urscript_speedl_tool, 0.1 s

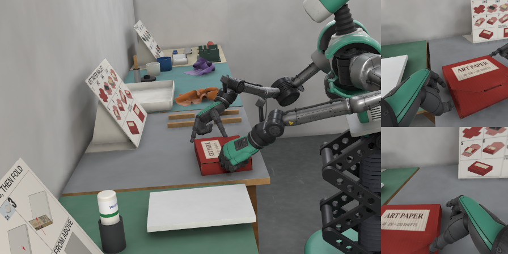R 12 579 1620, -1 75 -66, -99 10 13, 72, tips 17 -13 123, 15 104 124, 6 44 75, -10 40 66, -21 39 59. L 81 584 1374, -4 84 54, 100 -1 9, 24, tips 15 -20 125, 15 -74 126, 6 -44 74, -10 -40 66, -21 -39 60. Base. Camera 618, -3 31 95, 100 8 0

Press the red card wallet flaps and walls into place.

speedl(in_tool([-0.008, -0.005, 0.004, 0.00, 0.00, 0.00]), a=5) # right
rq_move(67) # right
set_thumb([0.000, 0.000, 0.000]) # right
set_index([0.000, 0.000, 0.000]) # right
set_middle([0.000, 0.000, 0.000]) # right
set_ring([0.000, 0.000, 0.000]) # right
set_little([0.000, 0.000, 0.000]) # right
speedl(in_tool([0.000, 0.000, 0.000, 0.00, 0.00, 0.00]), a=5) # left
rq_move(191) # left
set_thumb([0.000, 0.000, 0.000]) # left
set_index([0.000, 0.000, 0.000]) # left
set_middle([0.000, 0.000, 0.000]) # left
set_ring([0.000, 0.000, 0.000]) # left
set_little([0.000, 0.000, 0.000]) # left
set_base([0.000, 0.000, 0.00])
